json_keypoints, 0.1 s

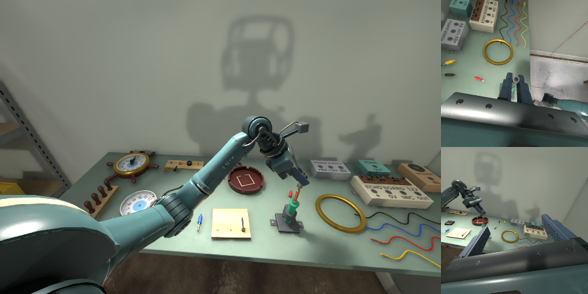R 323 -340 378, 87 48 -7, 47 -80 37, 110. L 533 3 220, 21 -68 -70, -96 -29 0, 11. Base. Head 28 34. Camera 108 42 565, 73 39 -55, 47 -88 0
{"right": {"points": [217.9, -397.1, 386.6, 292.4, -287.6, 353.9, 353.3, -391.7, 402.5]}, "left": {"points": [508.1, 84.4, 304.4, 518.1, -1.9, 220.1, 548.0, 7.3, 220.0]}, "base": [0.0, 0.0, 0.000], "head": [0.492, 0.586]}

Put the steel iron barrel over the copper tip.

{"left": {"points": [508.1, 84.4, 301.4, 523.5, -0.2, 217.1, 542.6, 5.7, 217.0]}, "base": [-0.1, 0.0, 0.000]}
